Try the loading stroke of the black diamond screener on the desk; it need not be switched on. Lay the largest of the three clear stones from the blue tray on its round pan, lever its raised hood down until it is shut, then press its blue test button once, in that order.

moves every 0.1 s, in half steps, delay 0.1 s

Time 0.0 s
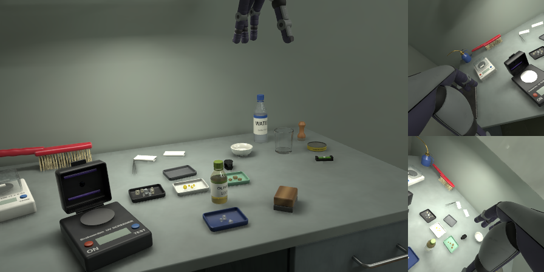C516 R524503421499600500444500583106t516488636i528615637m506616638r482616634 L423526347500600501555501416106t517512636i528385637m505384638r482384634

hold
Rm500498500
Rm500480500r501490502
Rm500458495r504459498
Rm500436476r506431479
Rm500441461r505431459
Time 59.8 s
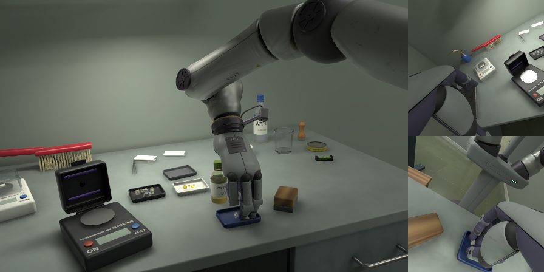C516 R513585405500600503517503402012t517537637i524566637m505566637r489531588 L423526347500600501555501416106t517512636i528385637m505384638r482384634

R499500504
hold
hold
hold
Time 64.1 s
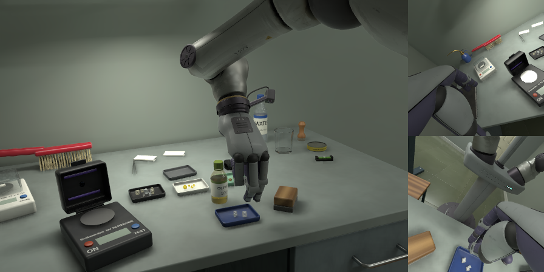C516 R516574401500600503517503402000t516545636i523560639m506558637r489528573 L423526347500600501555501416106t517512636i528385637m505384638r482384634

Rt500459504i504542502m500483476r500501507
Rt500455501i504545498m500481466r500502510
Rt501464497i503532495m500487474r500502510
Rt501477495i502516496r500502509
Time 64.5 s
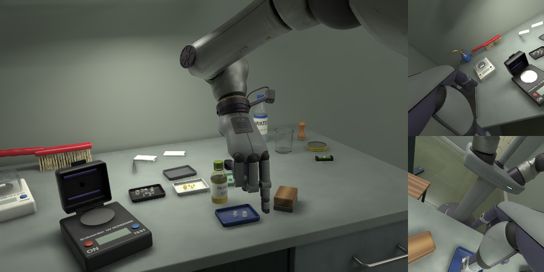C516 R516574401500600503517503402051t516504640i527604640m506539609r489529581 L423526347500600501555501416106t517512636i528385637m506384638r482384634

Rt500488497m500499494
Rm500499495
Rt500506501i500498501
Rt500513501i499492501
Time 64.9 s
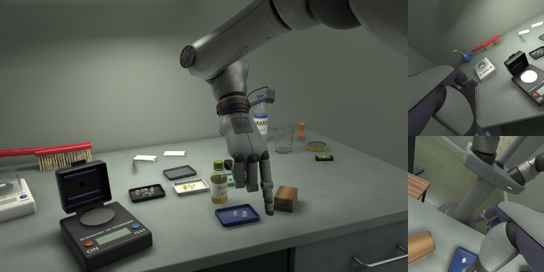C516 R516574401500600503517503402069t517489636i528614638m505536599r489531588 L423526347500600501555501416106t517512636i528385637m506384638r482384634

Rt500515501i499489501
Rt500511500i499489500
Rt500508497i499491499
Rt500509491i499491497
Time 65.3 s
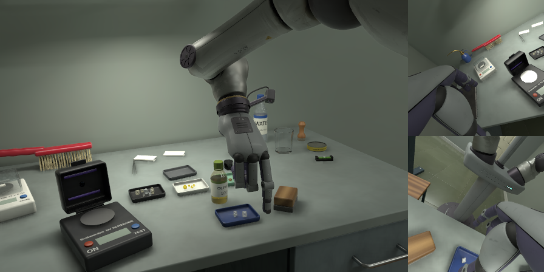C516 R516574401500600503517503402046t517506637i527600639m505536598r489531588 L423526347500600501555501416106t517512636i528385637m506384638r482384634

Rt500512482i499490490
Rt500512482i499487480
Rt500511486i499488479
Rt500510492i499489485
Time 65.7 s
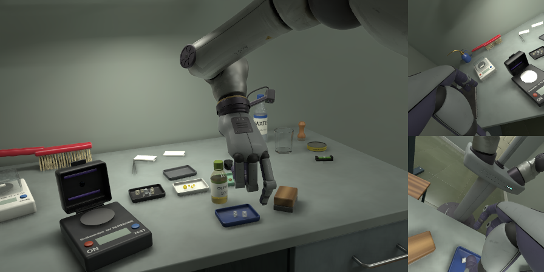C516 R516574401500600503517503402023t517521618i526585621m506536598r489531588 L423526347500600501555501416106t517512636i528385637m505384638r482384634

Rt500511495i499489493
Rt500504498i499490498
Rt500504499i500495500
Rt500499500i500501500
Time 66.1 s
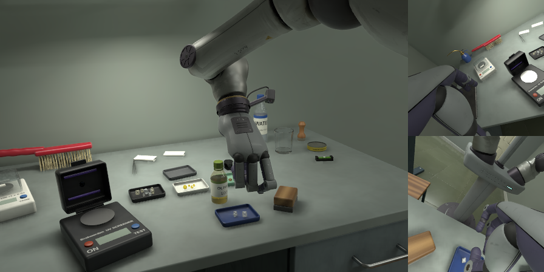C516 R516574401500600503517503402009t517529613i525573614m505536598r489531588 L423526347500600501555501416106t517512636i528385637m505384638r482384634

Rt500503499i500498499m500500499r500499498
Rt500499500i500497500m500501500r500500499
Rt500501499i500498499m500501500
Rt501505498i500495497m500499497r500499497
Rt500501500i500499500m500499500r500500501
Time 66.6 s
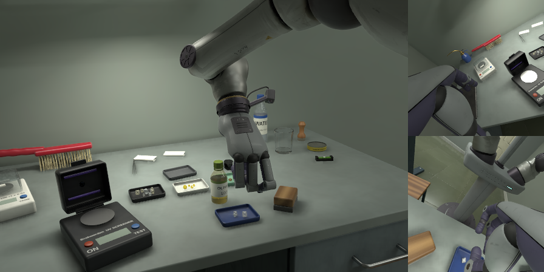C516 R516574401500600503517503402008t517530613i525571614m505537598r489531587 L423526347500600501555501416106t517512636i528385637m506384638r482384634

Rt500503499i500496499m500499498r500499498
Rt499498501i500502502m500501502r500501502
hold
Rt500498501
Ri500501501m500500501
